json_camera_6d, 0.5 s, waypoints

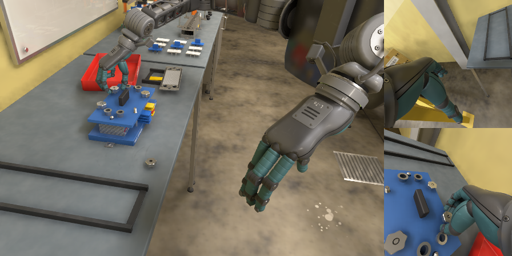R -256 -134 968, -4 83 56, -86 25 -45, 34, tips 15 22 124, 24 71 125, 6 71 125, -10 40 65. L 129 76 443, -5 83 56, 85 -26 46, 96, tips 15 12 123, 21 -106 124, 4 -106 125, -12 -107 122. Base. Camera 533, 5 -83 -56
{"right": {"position": [-0.256, -0.134, 0.968], "rotation": [0.511, 0.495, -0.703, -0.859, 0.254, -0.445], "gripper": 0.034, "thumb": [0.015, 0.022, 0.124], "index": [0.024, 0.071, 0.125], "middle": [0.006, 0.071, 0.125], "ring": [-0.010, 0.040, 0.065]}, "left": {"position": [0.129, 0.076, 0.443], "rotation": [-0.529, -0.499, 0.686, 0.847, -0.259, 0.464], "gripper": 0.096, "thumb": [0.015, 0.012, 0.123], "index": [0.021, -0.106, 0.124], "middle": [0.004, -0.106, 0.125], "ring": [-0.012, -0.107, 0.122]}, "base": [0.000, 0.000, 0.000]}

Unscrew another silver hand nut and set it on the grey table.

{"right": {"position": [-0.257, -0.133, 0.969], "rotation": [-0.405, 0.496, -0.768, -0.913, -0.257, 0.316], "gripper": 0.033, "thumb": [0.015, 0.024, 0.124], "index": [0.024, 0.070, 0.125], "middle": [0.006, 0.070, 0.125], "ring": [-0.010, 0.040, 0.066]}, "left": {"position": [0.129, 0.077, 0.443], "rotation": [-0.529, -0.499, 0.686, 0.847, -0.259, 0.464], "gripper": 0.096, "thumb": [0.015, 0.012, 0.123], "index": [0.021, -0.106, 0.124], "middle": [0.004, -0.106, 0.125], "ring": [-0.012, -0.107, 0.122]}, "base": [0.000, 0.000, 0.000]}
